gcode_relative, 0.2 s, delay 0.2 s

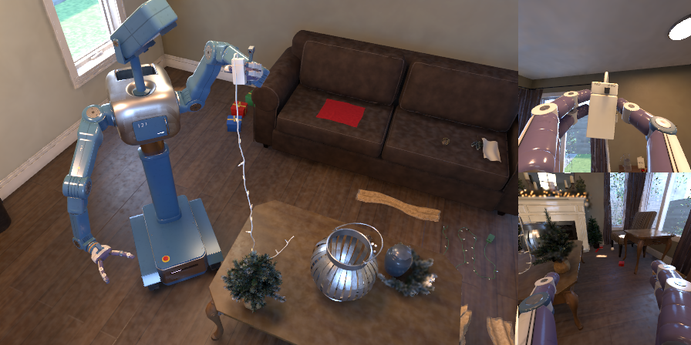R 570 -297 805, 81 56 -16, 57 -82 3, 126, tips 0 -75 146, 12 74 147, -12 74 147. L 683 263 1758, 65 -52 55, -58 -81 -9, 31, tips 0 22 145, 12 -25 146, -12 -27 146. Camera 1674 -82 2342, -66 28 -70, 37 93 2

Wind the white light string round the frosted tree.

T2 G91 G1 X-9.7 Y-43.8 Z-15.5 A2.3 B0.2 C-4.8 S16.8
